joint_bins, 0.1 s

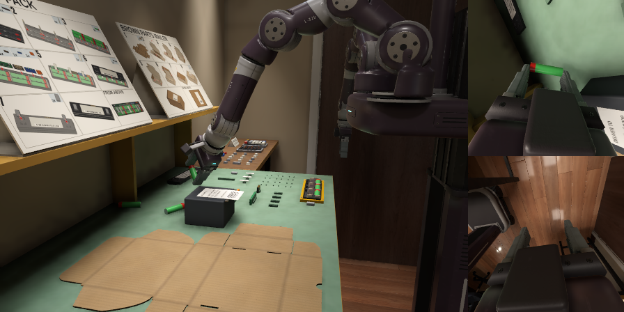R joints 83 55 39 55 0 30 -84, 115 -643 54, 0 -1 -100, 2 -100 1, 72. L joints -11 49 49 56 -51 -22 -69, 596 21 101, 55 -39 -74, -50 55 -67, 64. Torso joints 805. Base. Camera 226 1053 384, 23 -95 -21, -97 -23 1

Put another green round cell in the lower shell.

128 128 128 128 128 128 128 195 115 122 138 124 151 136 124 147 128 128 128 128
